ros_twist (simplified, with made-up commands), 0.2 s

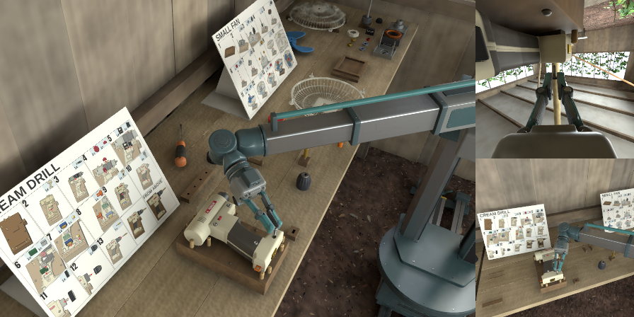R 706 -475 125, 47 84 -28, -87 49 0, 8. Base. Camera 1345 -275 920, -67 -31 -67, -46 89 5

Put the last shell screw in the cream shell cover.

twist: {linear: {x: 0.000, y: 0.000, z: -0.007}, angular: {x: -0.03, y: 0.00, z: 0.00}}
gripper: {position: 0.000}
cmd_vel: {linear: {x: 0.000, y: 0.000}, angular: {z: 0.00}}
